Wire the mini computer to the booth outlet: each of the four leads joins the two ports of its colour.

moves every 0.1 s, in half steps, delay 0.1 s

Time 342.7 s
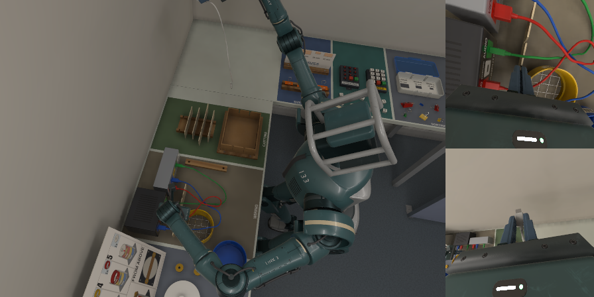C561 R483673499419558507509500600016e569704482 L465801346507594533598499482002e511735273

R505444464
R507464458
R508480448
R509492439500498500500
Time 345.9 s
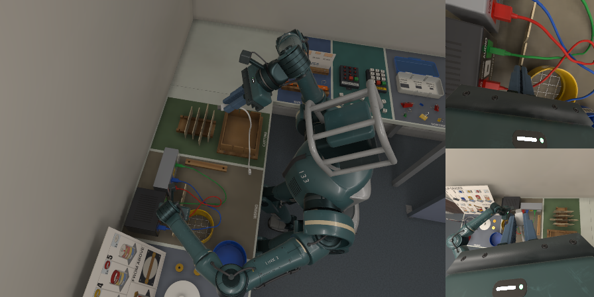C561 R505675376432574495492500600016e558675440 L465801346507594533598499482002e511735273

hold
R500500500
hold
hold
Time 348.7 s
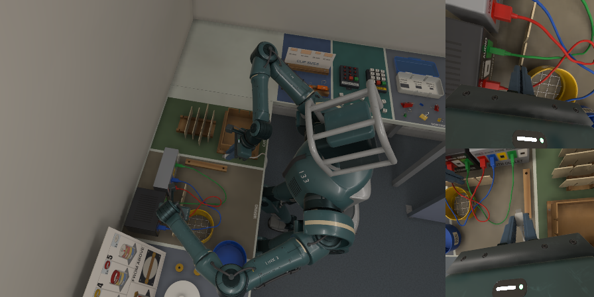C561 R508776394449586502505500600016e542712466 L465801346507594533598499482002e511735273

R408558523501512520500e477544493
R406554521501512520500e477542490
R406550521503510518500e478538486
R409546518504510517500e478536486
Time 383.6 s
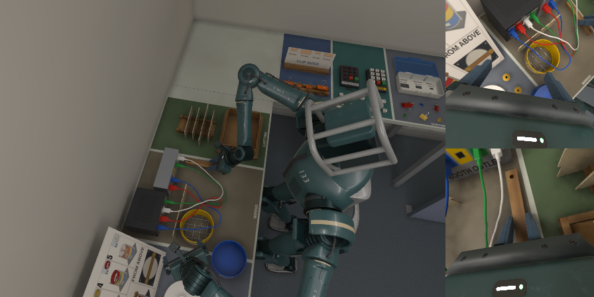C561 R494810401438578513521500598027e532727457 L473772302473581552589500546110e551733234

hold
hold
hold
R513484498500498500500
R527466494499498502540
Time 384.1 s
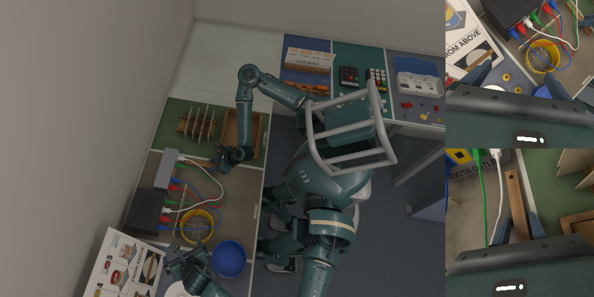C561 R495810401439578514521500598038e532727457 L473772302473581552589500546110e551733234

R540446488500498503540e507464501
R547436480502498501540e504458490
R549434469502498501540e497458479
R547436459500498503540e492462466
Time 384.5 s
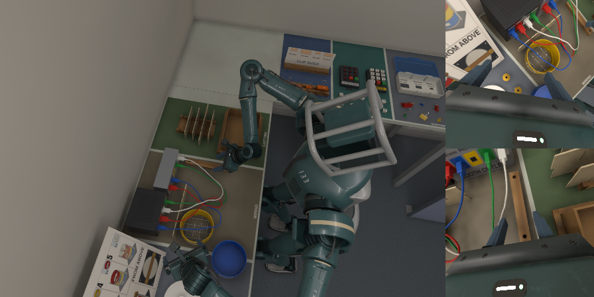C561 R503799397437577512519500598063e533719456 L473772302473581552589500546110e551733234

R544438450500498503540e489464455
R539440449500498500534e491466450
R533452457500498500500
R524466470
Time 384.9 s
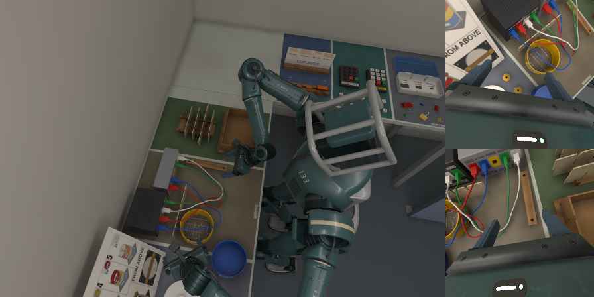C561 R512786388436576512518500598099e531712447 L473772302473581552589500546110e551733234

R512484484
R502494494
hold
hold
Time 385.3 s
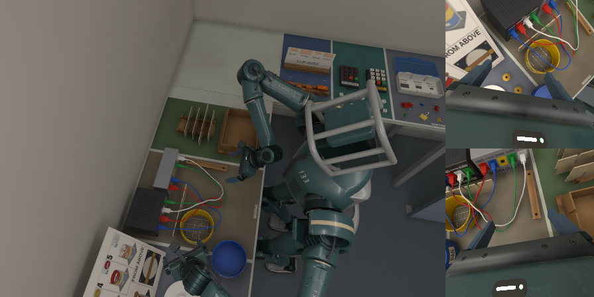C561 R514783385436576511518500598110e530711445 L473772302473581552589500546110e551733234

R500500500
R500500500502500501500
hold
hold
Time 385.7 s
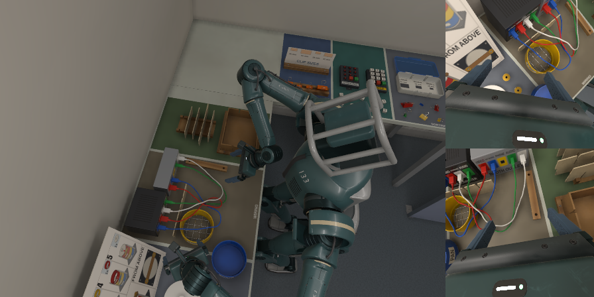C561 R514783385436576512518499598110e530711444 L473772302473581552589500546110e551733234

hold
hold
hold
hold
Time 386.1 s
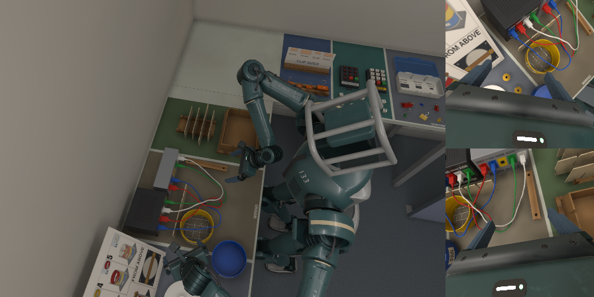C561 R514783385436576512518499598110e530711444 L473772302473581552589500546110e551733234

hold
hold
hold
hold
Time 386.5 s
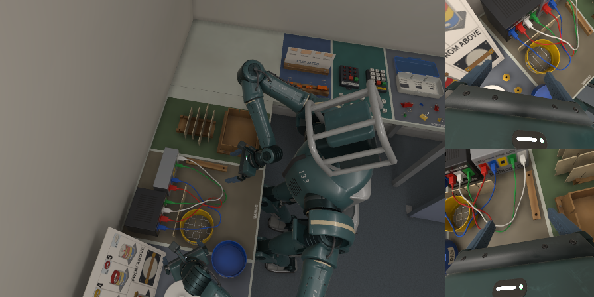C561 R514783385436576512518499598110e530711444 L473772302473581552589500546110e551733234

done
